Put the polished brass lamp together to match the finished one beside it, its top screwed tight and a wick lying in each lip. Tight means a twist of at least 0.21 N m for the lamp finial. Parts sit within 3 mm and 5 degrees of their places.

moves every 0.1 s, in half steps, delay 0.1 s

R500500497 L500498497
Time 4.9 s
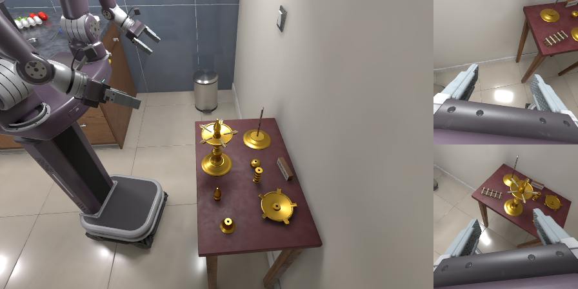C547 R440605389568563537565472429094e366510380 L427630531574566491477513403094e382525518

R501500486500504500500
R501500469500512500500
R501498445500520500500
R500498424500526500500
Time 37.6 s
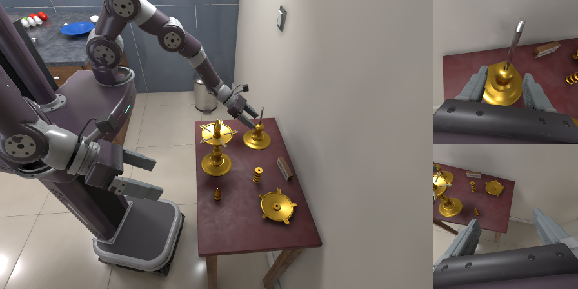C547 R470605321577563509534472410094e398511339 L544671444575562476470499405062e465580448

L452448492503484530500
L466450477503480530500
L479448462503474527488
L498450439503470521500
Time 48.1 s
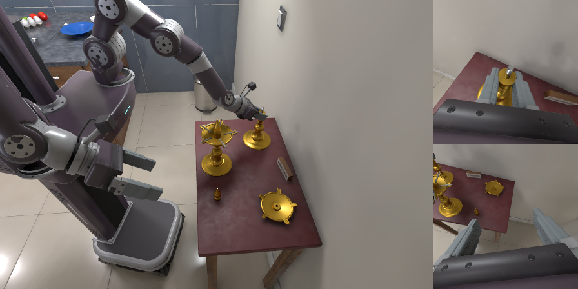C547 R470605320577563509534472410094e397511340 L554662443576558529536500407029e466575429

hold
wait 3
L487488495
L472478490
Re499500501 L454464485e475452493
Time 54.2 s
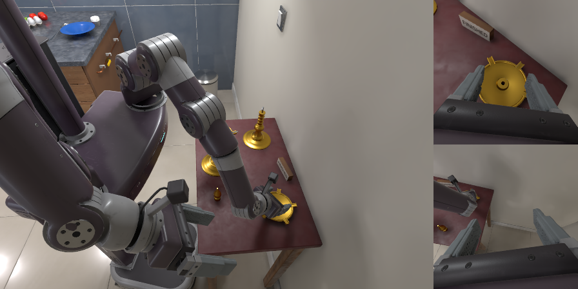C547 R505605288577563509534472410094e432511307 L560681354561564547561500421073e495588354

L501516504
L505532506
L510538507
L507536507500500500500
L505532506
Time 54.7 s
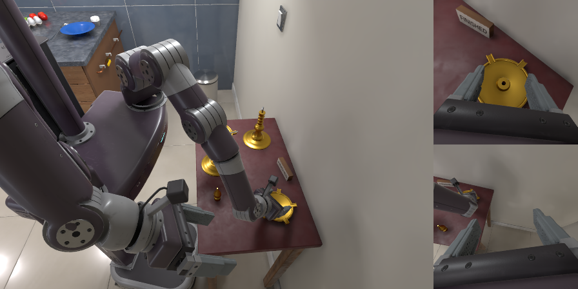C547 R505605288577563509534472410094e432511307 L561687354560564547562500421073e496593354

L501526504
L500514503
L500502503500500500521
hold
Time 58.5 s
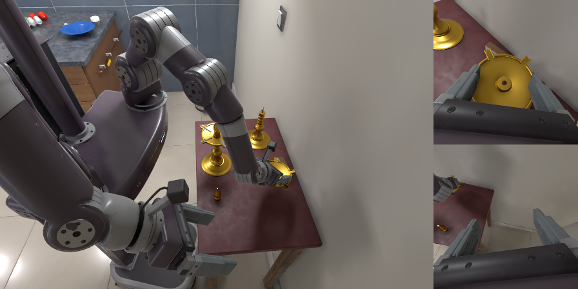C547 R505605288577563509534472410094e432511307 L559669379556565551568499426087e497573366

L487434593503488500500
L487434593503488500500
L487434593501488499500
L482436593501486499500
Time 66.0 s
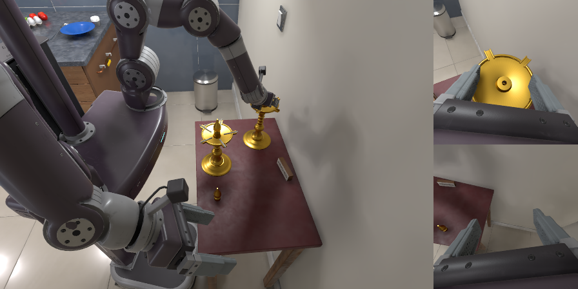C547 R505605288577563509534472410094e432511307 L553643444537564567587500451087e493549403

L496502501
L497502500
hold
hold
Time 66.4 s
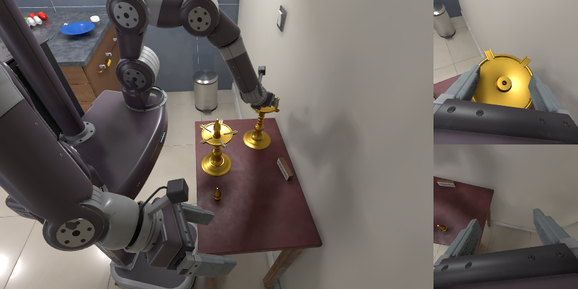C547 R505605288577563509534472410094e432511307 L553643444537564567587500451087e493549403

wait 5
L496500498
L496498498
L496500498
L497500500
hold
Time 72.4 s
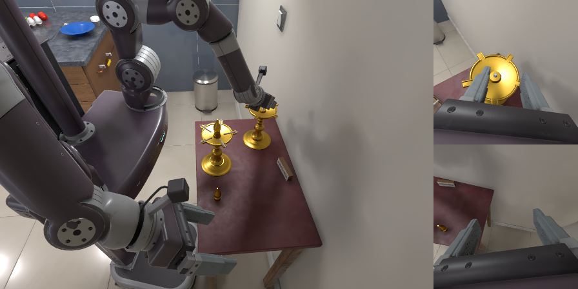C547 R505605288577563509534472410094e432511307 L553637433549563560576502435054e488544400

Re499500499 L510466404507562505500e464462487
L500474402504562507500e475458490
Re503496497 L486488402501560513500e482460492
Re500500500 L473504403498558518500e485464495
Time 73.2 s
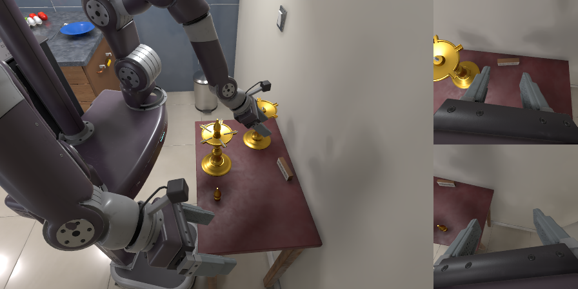C547 R505605288577563509534472410094e433510307 L544636392563577508501510400054e476530395

L424554423503548538500e508506485
L424558429504548540500e519514480
L428564436507550537500e529524473
L429570443510552534500
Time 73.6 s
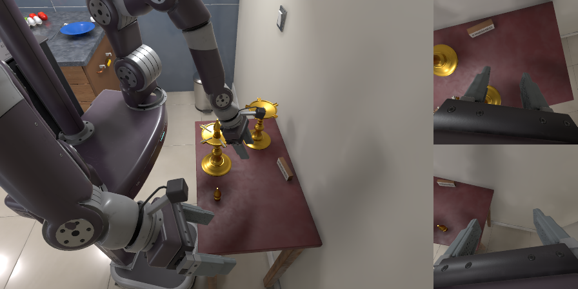C547 R504605288577563509533472410094e433510307 L528648376539592493464508407054e478531391

L430576450511552533500
L433582456513552532500
L436586463516552529500
L443584471516550523500
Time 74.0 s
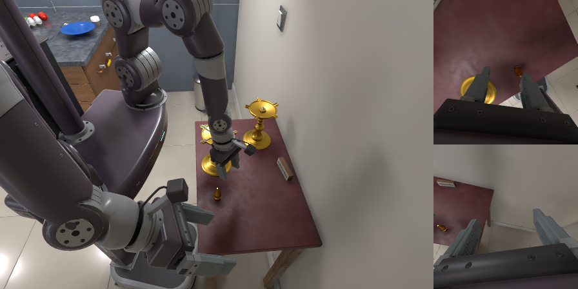C547 R505605288577563509533472410094e433510307 L514665366513599493431504428054e488539381

L457566480512538519500
L471544489508526512500
L485522495504514504500
L494506500
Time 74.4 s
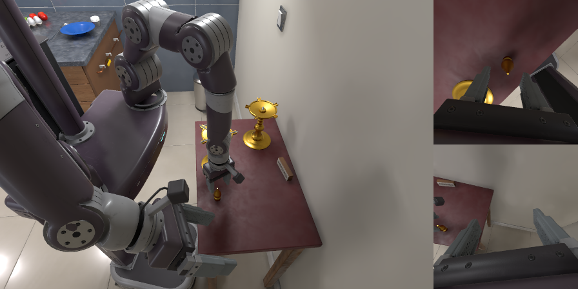C547 R505605288577563509533472410094e433510307 L506678363500600500415501448054e498551368

hold
L500498500
hold
hold
hold
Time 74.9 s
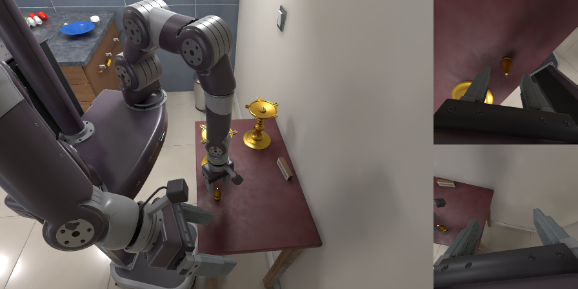C547 R505605288577563509534472410094e433510307 L506678363501600500414501448054e498551367

L501498501
hold
hold
hold
L496518501
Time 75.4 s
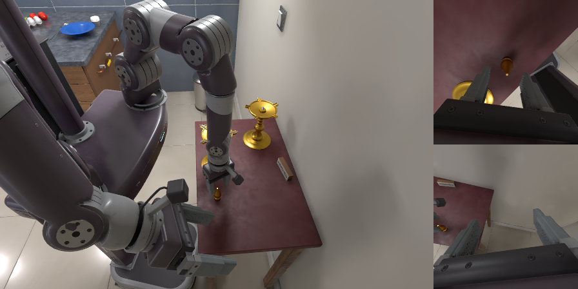C547 R505605288577563509534472410094e433510307 L506678363501600500414501448054e498551367

L496536501
L496548501499502501500
L496550501
L497544503500500500500
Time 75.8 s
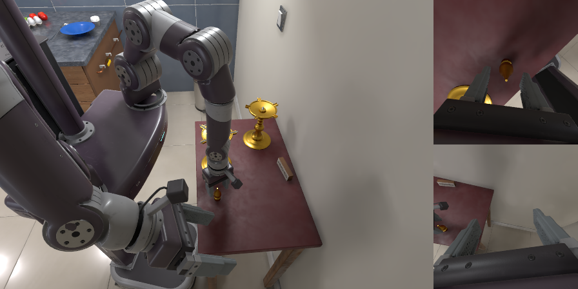C547 R505605288577563509534472410094e433510307 L505685363500600500414500449054e498558367

L499536501
L500530500
L500524500
L499514501
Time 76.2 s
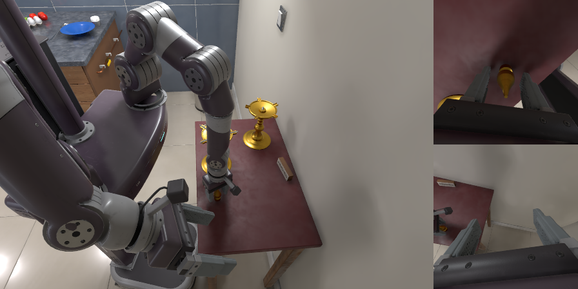C547 R505605288577563509534472410094e433510307 L505694363500600500414500449054e498567367

hold
hold
hold
L500498500
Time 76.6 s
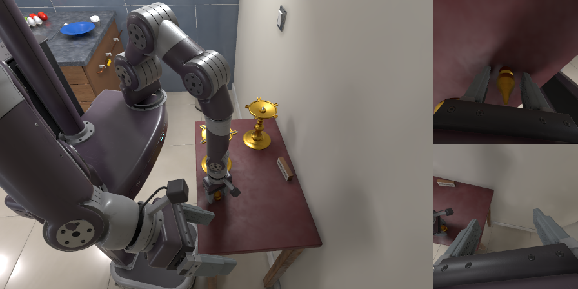C547 R505605288577563509534472410094e433510307 L505696363500600500414500449054e497569367

L500498500500500500460
L499498501500500500460
L499498501500500500460
L499498501500500500490
L499498501500500500490
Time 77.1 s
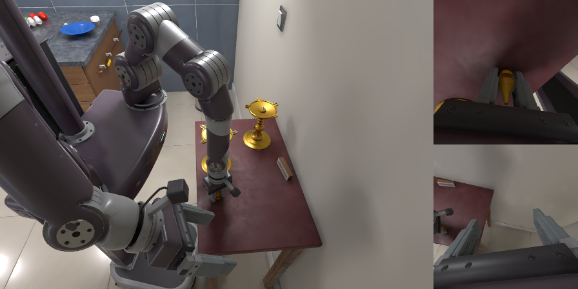C547 R505605288577563509534472410094e433510307 L505696363500600500414500449028e498569367

L499498501500500500490
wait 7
Le490502507
L500496500e484500512
L501478501e482482513
Re499500501 L504454504e498458504
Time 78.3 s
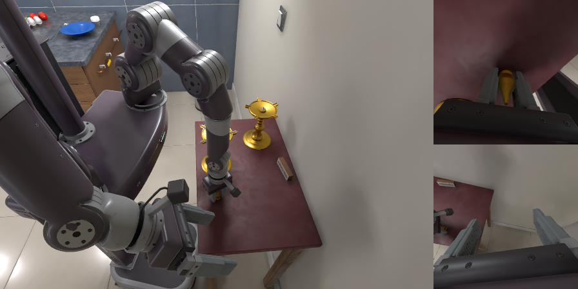C547 R505606288577563509534472410094e432511307 L505696363499600500414499449028e497569368

Re500502500 L521436508504500502500e520438498
L539424513511502506500e519434509
Re500498500 L556420519514502509500e515440519
L567422526514500509500
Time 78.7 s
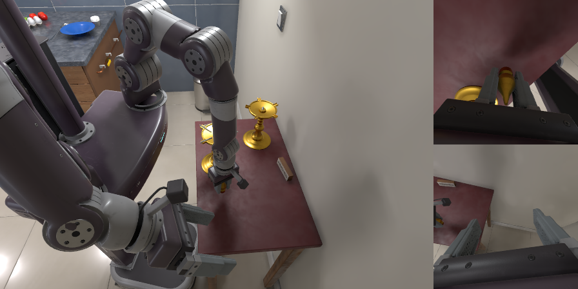C547 R505605288577563509534472410094e432511307 L511681364497600504414500450028e498558370

L568428538511498506500
L566428548507498505500
L560434562503494500500
L555438572497490497500
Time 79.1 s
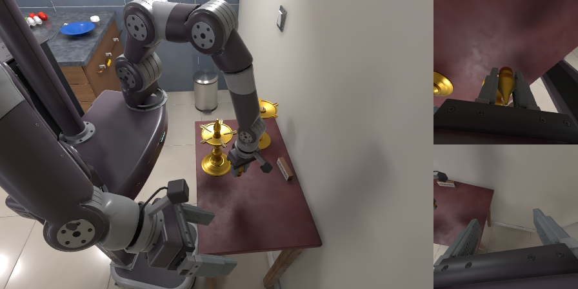C547 R505605288577563509534472410094e432511307 L525666373492599510415499448028e501547378

L551442576496490496500
L549442577496490496500
L542446581496494496500
L532450588496500493500
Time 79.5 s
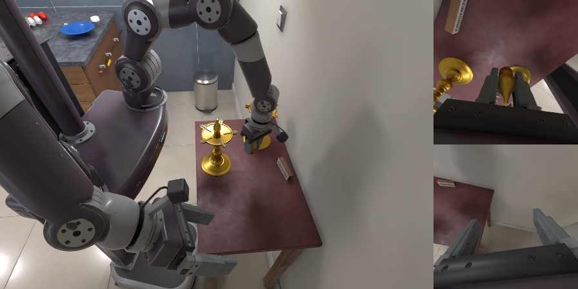C547 R505605288577563509534472410094e432511307 L537654390495600506419499442028e501539391

L526456590500506494500
L524460594504510499500
L534460593508506503500
L546458591513500505500
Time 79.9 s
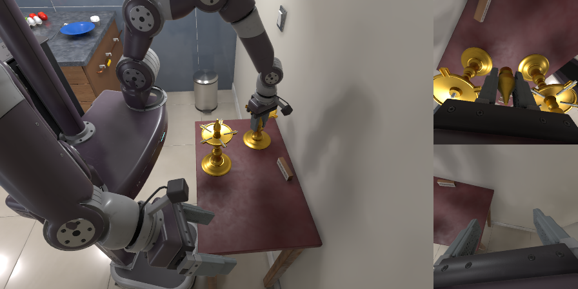C547 R505605288577563509534472410094e432511307 L542645409497600506416501445028e499535402

L544464593511498503500
L536474595504500502500
L520488599494504497500
L504502599488506492500
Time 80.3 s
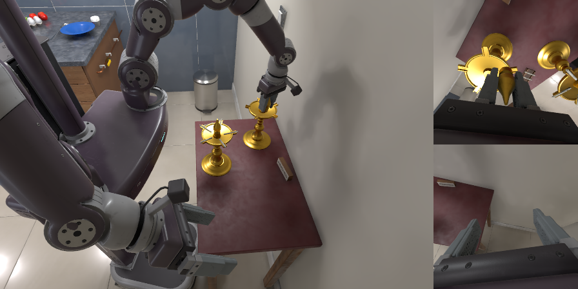C547 R505605288577563509534472410094e432511307 L551639429495599510416501445028e502536411

L494508579485506492500
L492508553488506492500
L495504527493504495500
L495500507
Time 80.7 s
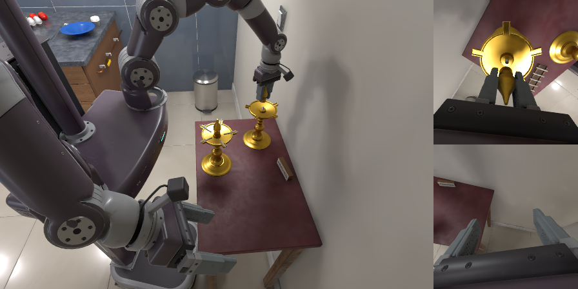C547 R505605288577563509534472410094e432511307 L550641445500600500414500448028e502538423

hold
hold
hold
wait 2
L496496498
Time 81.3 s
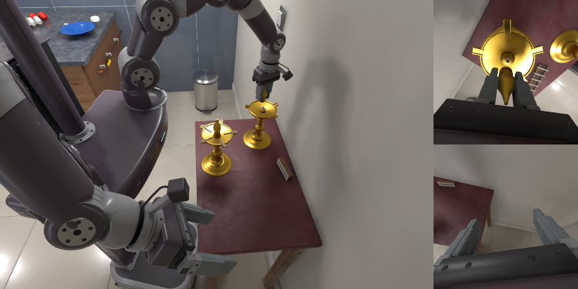C547 R505605288577563509534472410094e432511307 L550642445500600500414500449028e502539424

hold
hold
hold
L502508490
L507520480
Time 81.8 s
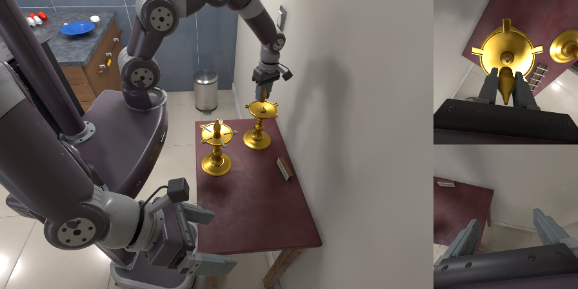C547 R505605288577563509534472410094e432511307 L550642445500600500414500449028e502538424

L508520482
L503514489
L500512494
L497510497
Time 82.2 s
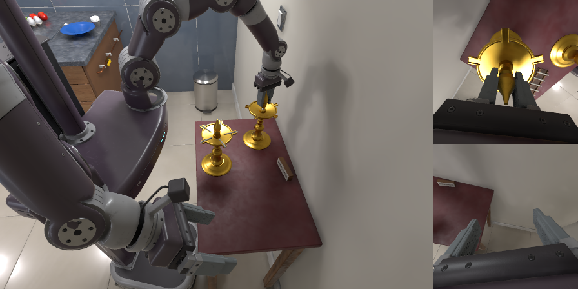C547 R505605288577563509534472410094e432511307 L552646441500600500414500449028e504541423

L497508500
L497508500
hold
hold
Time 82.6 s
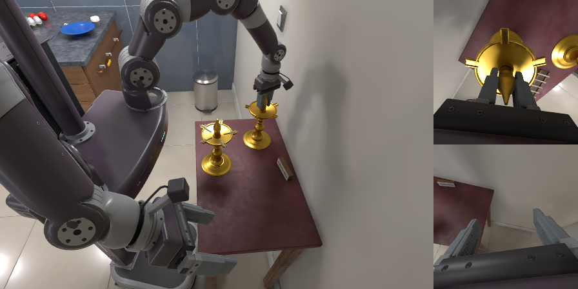C547 R505605288577563509534472410094e432511307 L552649441500600500414500449028e505543423

L499500499
L499502499500506500500
L499502499499542499500
L499502499500582500500
L496502498501600499500
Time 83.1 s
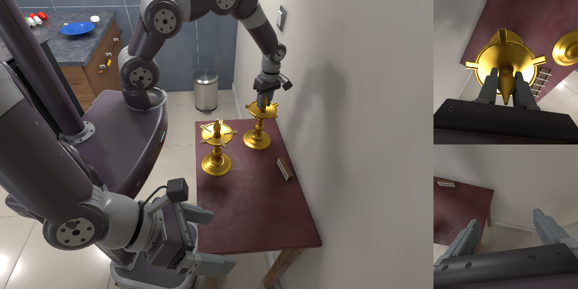C547 R505605288577563509534472410094e432511307 L552649441500600500408500460028e505543424

L496502498501604499500
L496502498500604500500
L496502498500604500500
L496502498500604500500
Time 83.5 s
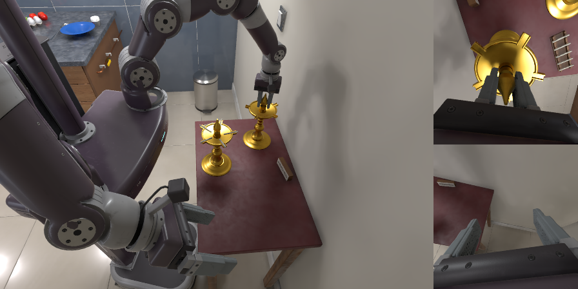C547 R505605288577563509534472410094e432511307 L552649442500600500406500534028e505543423

L494502497500604500500
L493502498500604500500
L493502498500604500500
L493502498500604500500
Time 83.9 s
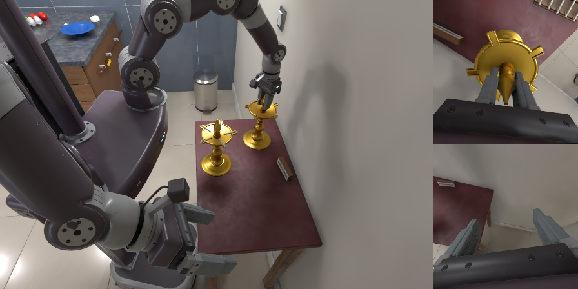C547 R505605288577563509534472410094e432511307 L552649441500600500456500590028e505543423

L493502501500606500500
L493502501501604501500
L493502501501604501500
L493502501503604500500
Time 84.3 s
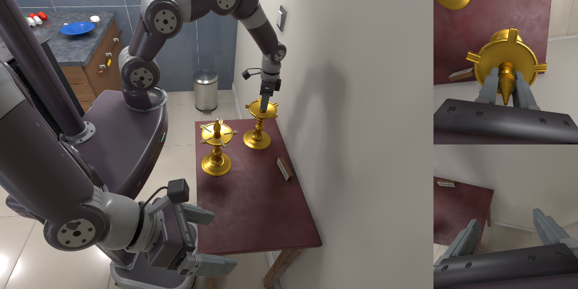C547 R505605288577563509534472410094e432511307 L552649441500600499531500595028e505543423

L494502503501604499500
L494502503501604499500
L494502503501604499500
L494502503501604499500
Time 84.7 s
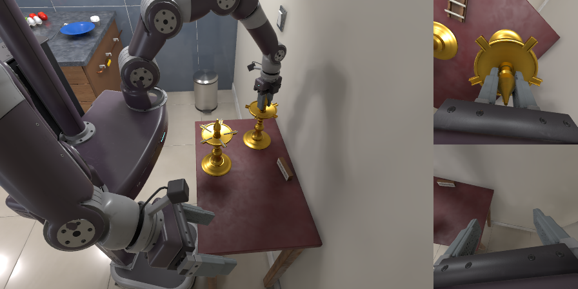C547 R505605288577563509534472410094e432511307 L552649441500600499589500546028e505543423

L496502504501604499500
L496502504501604499500
L496502504501604499500
L497502503501604499500
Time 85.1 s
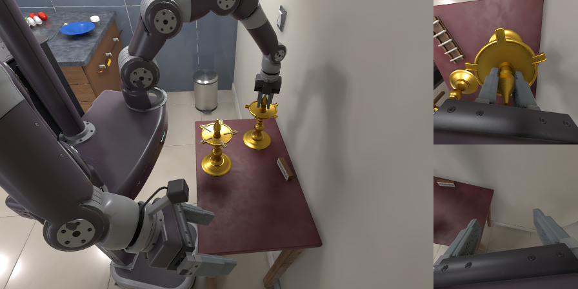C547 R505605288577563509534472410094e432511307 L552649441500600499596500471028e505543423

L497502503501596499500
L497502503501562499500
L497502503500524500500
hold
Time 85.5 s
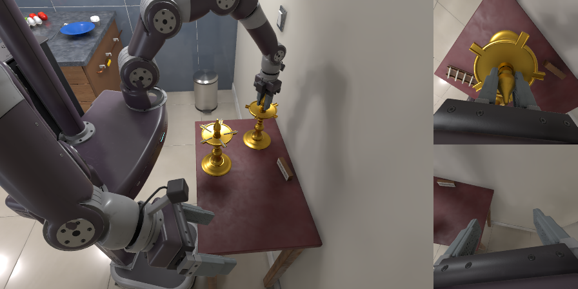C547 R505605288577563509534472410094e432511307 L551649441500600500560500420028e505543423

hold
L497504503500500500513
hold
L499502501
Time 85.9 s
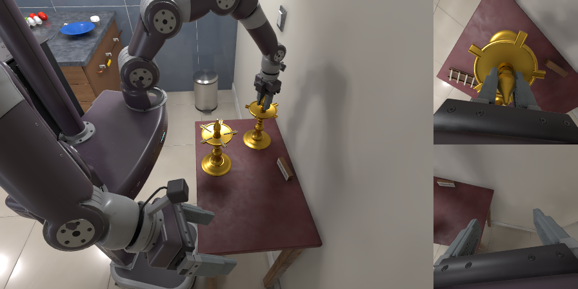C547 R505605288577563509534472410094e432511307 L551649441500600500558500419041e505543423

hold
L499496499500494500500
L499496499500458500500
L497498500500416500500
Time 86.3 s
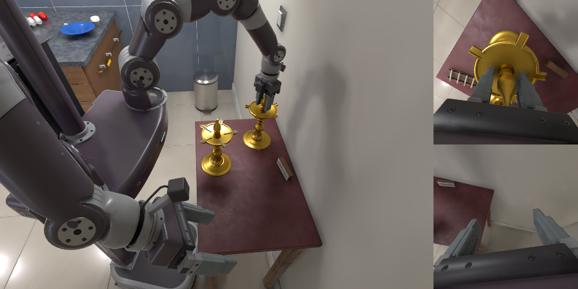C547 R505605288577563509534472410094e432511307 L552650441500600500560500420041e505543423

L497498500500398500500
L497498500500396500500
L499498499500396500500
L499498499500396500500
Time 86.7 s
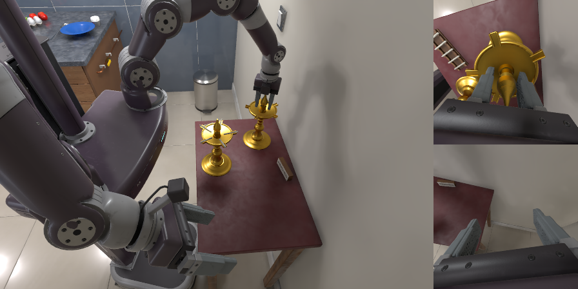C547 R505605288577563509534472410094e432511307 L552650442500600500597500476041e505543424

L499498499500396500500
L496498498500394500500
L496498498500394500500
L497498500500396500500
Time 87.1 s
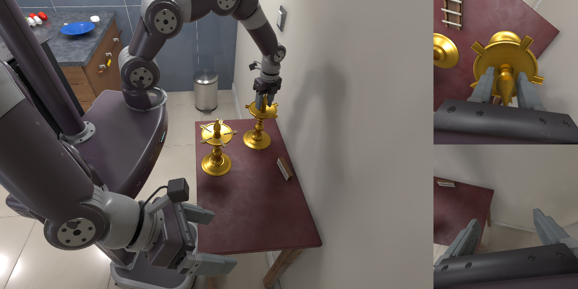C547 R505605288577563509534472410094e432511307 L552650441500600500585500552041e505543423

L499498499500396500500
L499498499499396499500
L499498499499396499500
L497498500499394501500
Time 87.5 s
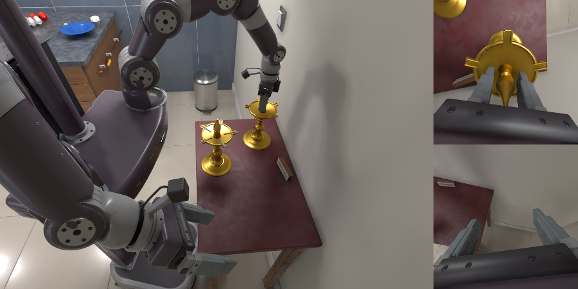C547 R505605288577563509534472410094e432511307 L552650441500600500524500597041e505543423

L497498500499396501500
L497498500500394500500
L499498499500394500500
L499498499500396500500
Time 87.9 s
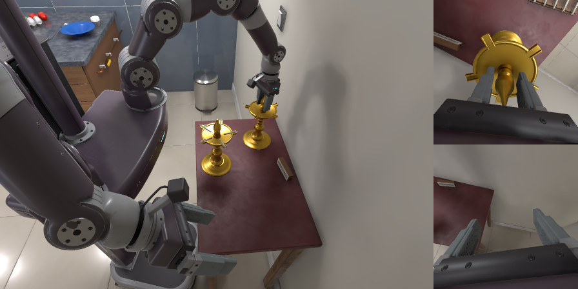C547 R505605288577563509534472410094e432511307 L551650441500600500447500585041e505543423

L497498500500398500500
L497498500499396499500
L499498499499394499500
L499498499500394500500
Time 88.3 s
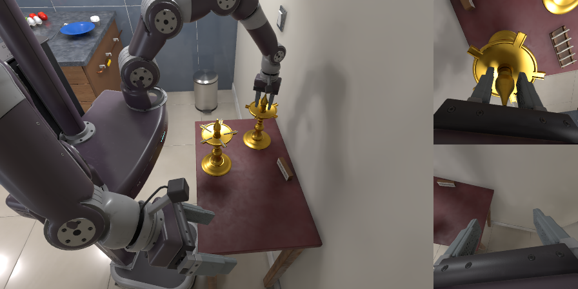C547 R505605288577563509534472410094e432511307 L551650441500600500403500523041e505543424

L499498499500396500500
L497498500500396500500
L497498500500394500500
L499498499500396500500
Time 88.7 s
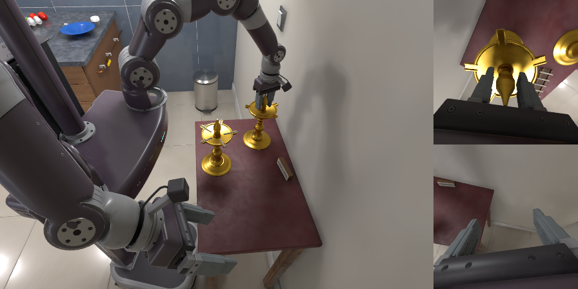C547 R505605288577563509534472410094e432511307 L551650441500600500415500447041e506543424

L499498499500396500500
L497498500500402500500
L497496500500438500500
hold
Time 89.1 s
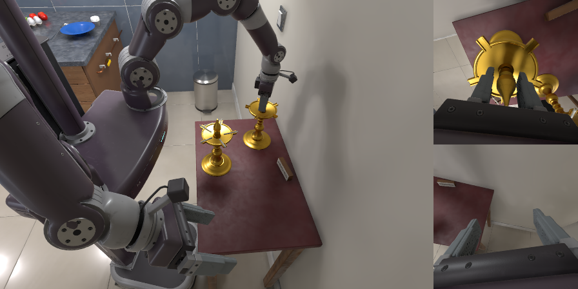C547 R505605288577563509534472410094e432511307 L551650441500600500476500403041e506543424

L499498499
L499498499500500500460
L499498499500500500460
L497498500501500499460
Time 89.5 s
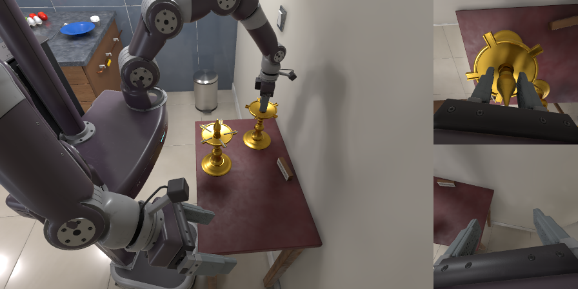C547 R505605288577563509534472410094e432511307 L552650441500600500486500401040e506543424

hold
L497498500500508500500
L497498500500544500500
L497498500500584500500
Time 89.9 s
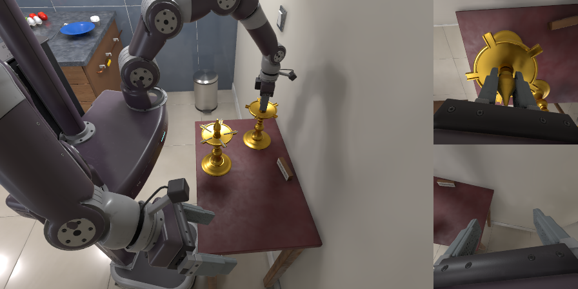C547 R505605288577563509534472410094e432511307 L552650441500600500484500401028e506543423

L497498500500602500500
L497498500500604500500
L497498500500604500500
L497498500501604499500
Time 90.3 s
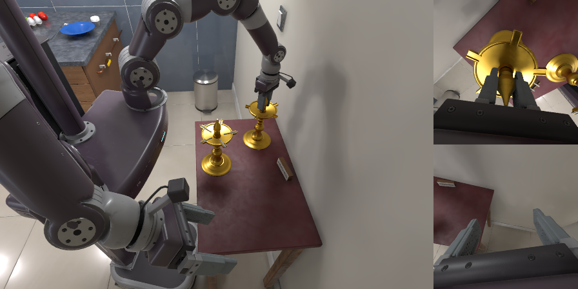C547 R505605288577563509534472410094e432511307 L552650441500600500424500435028e506543424

L497498500501604499500
L497498500500606500500
L496498498499606499500
L496498498499606499500
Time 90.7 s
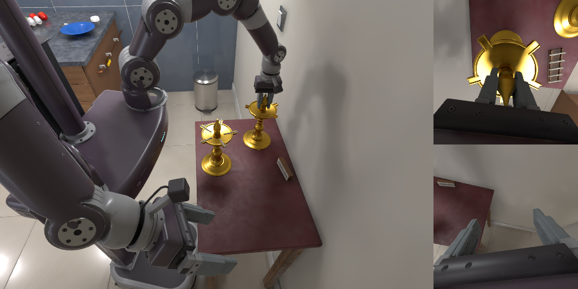C547 R505605288577563509534472410094e432511307 L552650441500600500400500508028e506543424

L496498498501604499500
L496498498501604499500
L494498500500604500500
L494498500500606500500
